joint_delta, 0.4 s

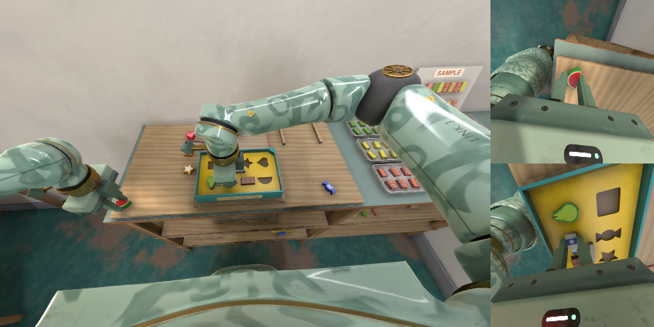R joints 96 8 -99 104 -126 98 -23, 387 28 66, 0 0 -100, 100 0 0, 19. L joints 66 80 -75 130 102 -95 -13, 351 342 36, 0 0 -100, 100 -5 0, 20. Torso joints 285. Base. Camera 159 -5 488, 56 -4 -83, -7 -100 0

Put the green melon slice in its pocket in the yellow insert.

R502500501501502502500515 L503497501503504494507495 B500500500
